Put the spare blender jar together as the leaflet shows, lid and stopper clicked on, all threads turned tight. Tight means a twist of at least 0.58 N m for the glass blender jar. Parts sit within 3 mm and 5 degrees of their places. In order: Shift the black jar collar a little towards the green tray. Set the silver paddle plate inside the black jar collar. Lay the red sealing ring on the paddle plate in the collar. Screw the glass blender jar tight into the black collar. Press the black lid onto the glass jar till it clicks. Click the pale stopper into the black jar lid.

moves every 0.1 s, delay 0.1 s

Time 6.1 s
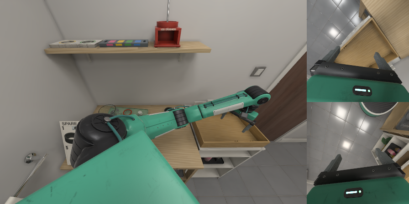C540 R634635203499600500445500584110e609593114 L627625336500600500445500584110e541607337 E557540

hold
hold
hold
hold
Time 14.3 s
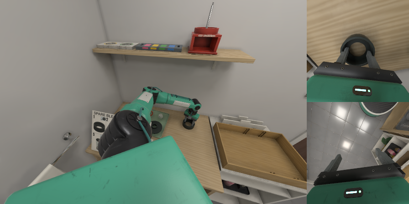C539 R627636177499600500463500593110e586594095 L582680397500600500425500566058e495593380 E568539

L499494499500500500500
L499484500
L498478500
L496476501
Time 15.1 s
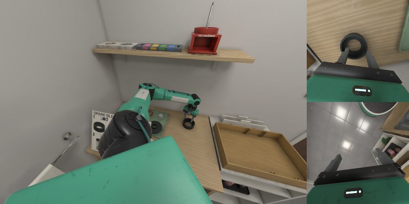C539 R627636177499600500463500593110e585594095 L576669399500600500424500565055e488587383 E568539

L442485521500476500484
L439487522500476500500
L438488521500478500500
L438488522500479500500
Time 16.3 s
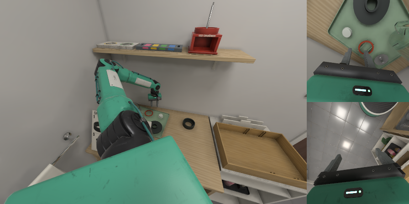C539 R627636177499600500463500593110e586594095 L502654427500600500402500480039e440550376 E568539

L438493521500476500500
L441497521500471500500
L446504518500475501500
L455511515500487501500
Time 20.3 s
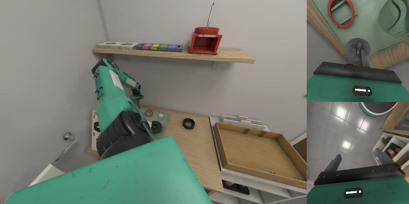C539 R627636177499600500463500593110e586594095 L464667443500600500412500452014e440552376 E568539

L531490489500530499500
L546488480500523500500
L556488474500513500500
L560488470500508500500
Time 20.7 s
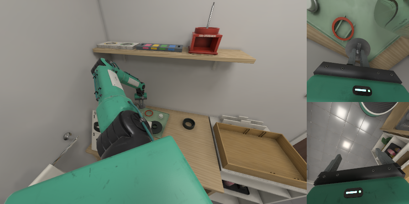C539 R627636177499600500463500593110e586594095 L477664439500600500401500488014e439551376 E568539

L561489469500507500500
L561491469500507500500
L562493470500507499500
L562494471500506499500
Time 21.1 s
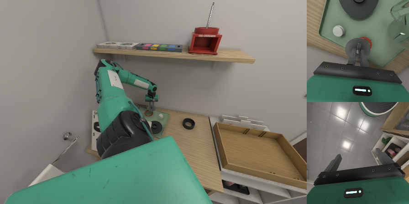C539 R627636177499600500463500593110e586594095 L502660427500600501400500500014e442553377 E568539

L563496472500506500500
L563498473500507500500
L563499474500507500500
L563501476500507500500e542529510
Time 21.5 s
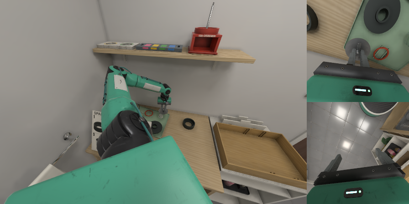C539 R627636177499600500463500593110e586594095 L529659415500600501400500509014e452563381 E568539

L565502478500507499500
L565502481500507499500
L561505483500506500500
L555505486500506500500
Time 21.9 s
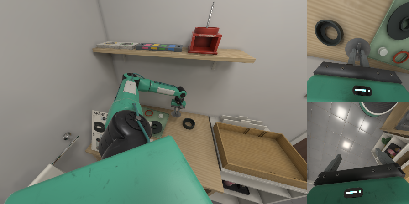C539 R627636177499600500463500593110e586594095 L556660406500600500402500519014e470574385 E568539

L548507488501507499500
L538508491501505499500
L529509492
L518509495500501500500
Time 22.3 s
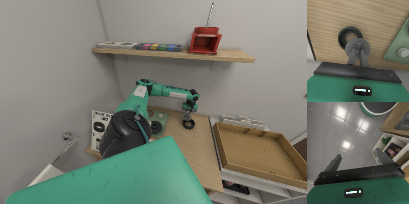C539 R627636177499600500463500593110e585594095 L577663402500600500404500528014e488583384 E568539

L511509497
L505507499
L501504498
L499501499
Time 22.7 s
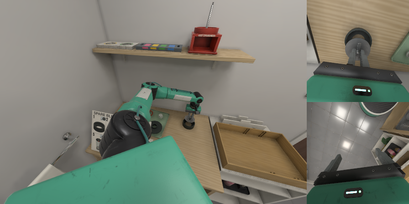C539 R627636177499600500463500593110e585594095 L583667400500600500404500529014e494587383 E568539

hold
hold
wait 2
L497504493
L495510488
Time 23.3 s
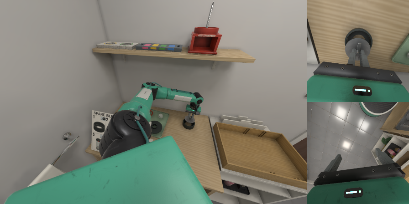C539 R627636177499600500463500593110e586594095 L583668400500600500404500529014e494587382 E568539

L496516489
L498519494
L498518498
L499513499
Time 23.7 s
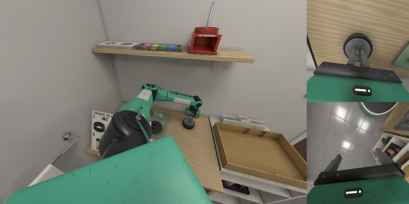C539 R627636177499600500463500593110e586594095 L582674397500600500404500529014e494590382 E568539

L499508499
L499504499
hold
hold
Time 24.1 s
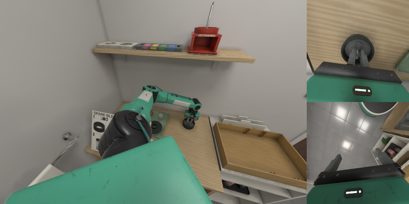C539 R627636177499600500463500593110e586594095 L582679397500600500404500529014e495592381 E568539

L500500499500500500516
hold
hold
hold
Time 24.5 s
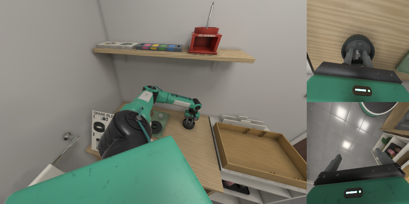C539 R627636177499600500463500593110e586594095 L582679397500600500404500529030e495592381 E568539

L499497500
L499489500e500493502
L498480500
L497475500
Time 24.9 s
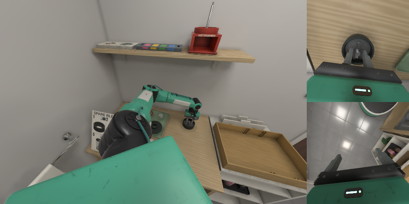C539 R627636177499600500463500593110e586594095 L582676397500600500404500529030e495591381 E568539

L493475501
L481478507500499500500
L468483512
L454488517500498500500
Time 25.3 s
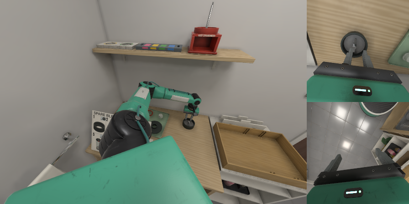C539 R627636177499600500463500593110e585594095 L576667399500600501404500528030e489586383 E568539

L444491520500497500504
L438493523500496500500
L437495523500496500500
L437496524500497500500
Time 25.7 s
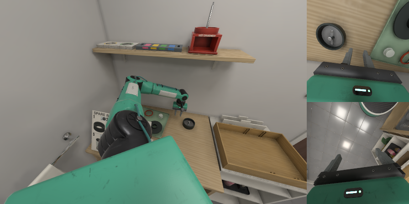C539 R627635177499600500463500593110e586594095 L553664407500600501403500524034e471577385 E568539

L437496524499497500500
L437496523499497500500
L437496523500497500500
L438496523500497500500
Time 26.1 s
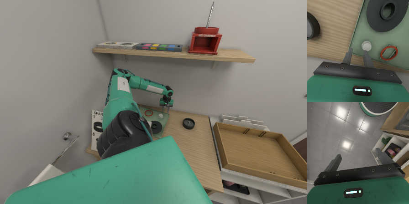C539 R627636177499600500463500593110e586594095 L527663418501600500402500519034e454566382 E568539

L441497521500496500500
L447499519500496501500
L454501516500497501500
L464503513500498500500
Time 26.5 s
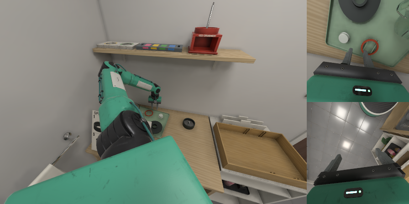C539 R627636177499600500463500593110e586594095 L504663427500600500401500514034e444555379 E568539

L471504510
L480506506
L487506504
L494505502
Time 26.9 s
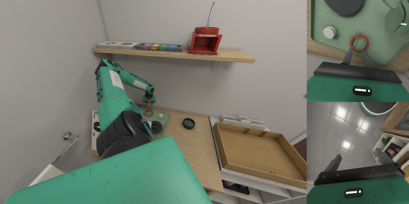C539 R627636177499600500463500593110e586594095 L493665431500600500401500513034e442552377 E568539

L497504500
hold
hold
hold
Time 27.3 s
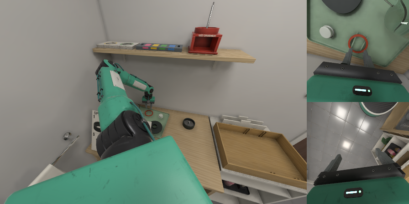C539 R627636177499600500463500593110e586594095 L492667431500600500401500513034e443553378 E568539

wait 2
L499509499
L499520498
L500528498
L500528499
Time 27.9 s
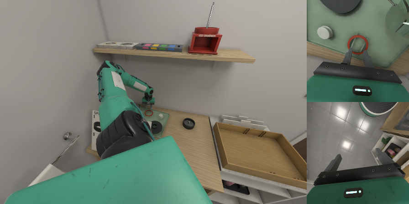C539 R627636177499600500463500593110e586594095 L492671431500600500401500513034e444555379 E568539

L499523499
L499515499
L499508499
L499504499501500500515
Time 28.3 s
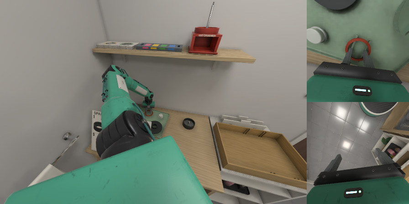C539 R627636177499600500463500593110e586594095 L492681431500600500401500513034e448561380 E568539

L499502499
L500500499500500500500
L500500499
hold
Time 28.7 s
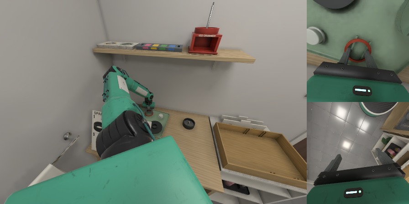C539 R627636177499600500463500593110e586594095 L492683431500600501401500513047e449562381 E568539

hold
L500490499
L500479499
L503466498
L509460495
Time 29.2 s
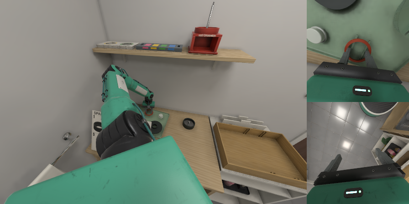C539 R627636177499600500463500593110e586594095 L492679431500600501401500513046e447560380 E568539

L520462490500502500500e489491496
L532469486500503500500
L546480482500506500500
L555490478500509500500
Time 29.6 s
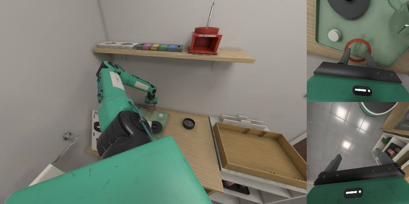C539 R627636177499600500463500593110e586594095 L500664428500600501401500515046e443555378 E568539

L562498476499510500500
L563502475500509500500
L562504475500508500500
L562504475500508500500
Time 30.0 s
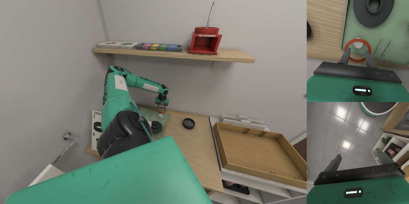C539 R627636177499600500463500593110e586594095 L525663419500600500404500528046e451563381 E568539

L562504475500508500500
L562504475500509499500
L560504476500509499500
L557504477500508500500e548521501
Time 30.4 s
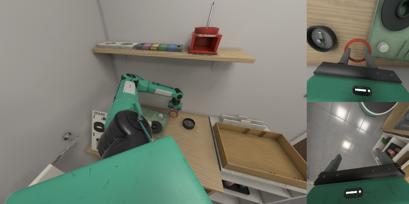C539 R627636177499600500463500593110e586594095 L551665409500600500408500539046e467575384 E568539

L551505480500509500500e546518499
L544505483501509500500e541516497
L534508486e532516495
L526508488500502499500
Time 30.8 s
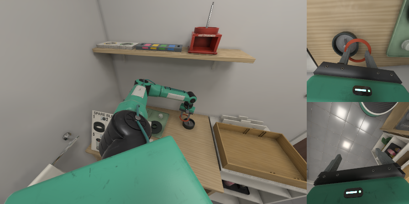C539 R627636177499600500463500593110e586594095 L573667400499600500414499551046e485583384 E568539

L517509492
L511508495
L505506497
L501504498
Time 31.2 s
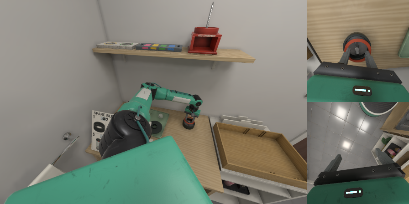C539 R627636177499600500463500593110e585594095 L581671397500600500415500552046e493588382 E568539

L499502500
L499500500
hold
hold
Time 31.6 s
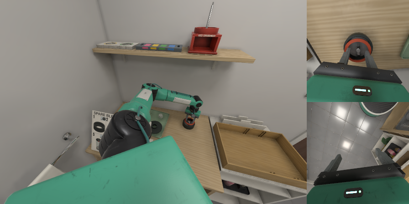C539 R627636177499600500463500593110e586594095 L582672397500600500415500552046e494588382 E568539

hold
L498507500
L498515500
L498517499
L499513499
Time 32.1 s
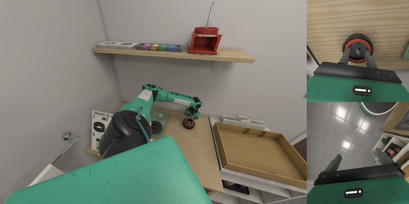C539 R627636177499600500463500593110e586594095 L582677397500600500415500552046e495590382 E568539

L499509499
L499506500
L499502500
hold
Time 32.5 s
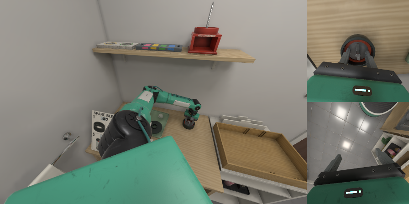C539 R627636177499600500463500593110e586594095 L582681397500600500415500552046e495592381 E568539

hold
hold
L499499500500500500490
L499499500500500500490
L499499499500500500490
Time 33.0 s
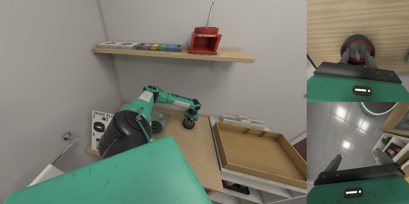C539 R627636177499600500463500593110e586594095 L582681397500600500415500552037e496592381 E568539

hold
L499493499
L499484500
L498472500
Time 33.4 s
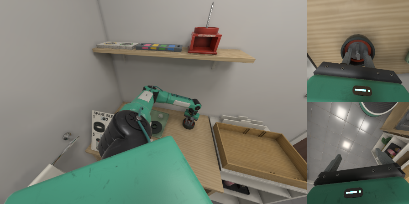C539 R627636177499600500463500593110e585594095 L582679397500600500415500552036e495592381 E568539

L495461500500500500503
L485454500
L471453501e468474508
L456458502500499500523e457471507
